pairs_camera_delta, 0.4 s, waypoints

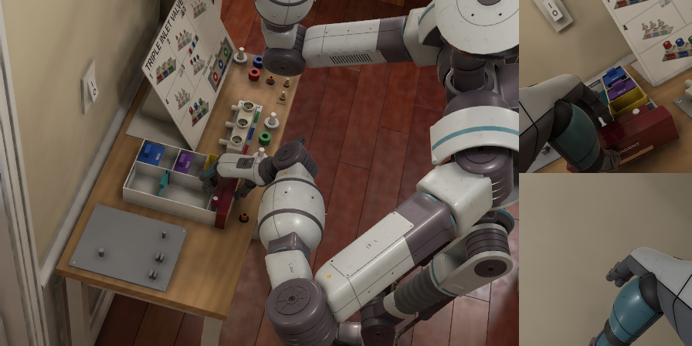R -167 -457 1778, -75 51 -41, -65 -68 34, 119, tips 21 -14 152, 30 130 154, 6 130 155. L -86 39 2154, -30 53 79, 92 37 11, 45, tips 21 -22 153, 34 -88 155, 9 -88 154. Camera 1775, 12 -62 -78

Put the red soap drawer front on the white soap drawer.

R: position x=+0 y=+0 z=+0 thumb thumb_x=+0 thumb_y=+0 thumb_z=+0 | L: position x=+2 y=-8 z=-10 rotation rx=+0.1 ry=+0.3 rz=+0.1 grip=+7 thumb thumb_x=+0 thumb_y=+4 thumb_z=+0 index index_x=+0 index_y=-6 index_z=+0 middle middle_x=+0 middle_y=-6 middle_z=+0
